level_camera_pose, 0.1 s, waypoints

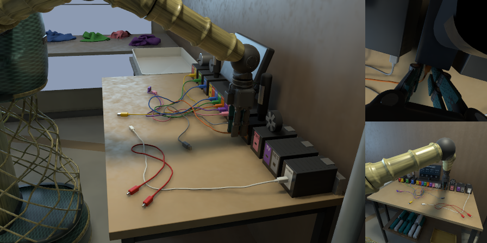R 187 474 950, -1 100 0, 23 0 -97, 21. Base. Camera 523, 1 43 90, 100 -2 0
R547619487499600500523500403021 B500500500

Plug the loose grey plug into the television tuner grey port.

R544612487500600500522500403021
